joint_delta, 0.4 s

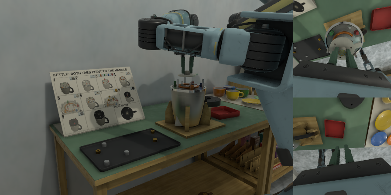R joints 130 69 -80 122 -73 107 -125, 393 -329 297, -1 0 -100, 1 -100 0, 16. L joints 125 14 -82 95 99 -99 42, 458 8 269, -2 0 -100, -65 -76 1, 24. Torso joints 403. Base. Camera -159 874 395, 69 -68 -23, -70 -71 0

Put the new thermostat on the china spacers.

R500501500501500500500500 L485492490508485514523492
